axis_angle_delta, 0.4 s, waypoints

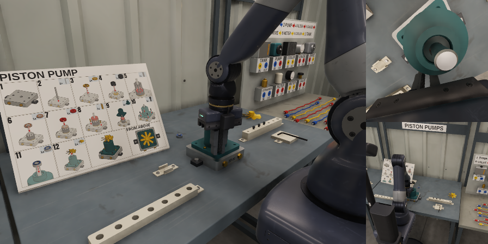R 359 52 55, 0 0 -100, -31 -95 0, 14. Base. Camera -19 519 352, 70 -62 -34, -66 -75 1

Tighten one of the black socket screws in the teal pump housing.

position: 0.1 0.2 0.0; rotation: 0.00 0.00 -1.00 17.5; gripper: 0.0
base: 0.0 0.0 0.0
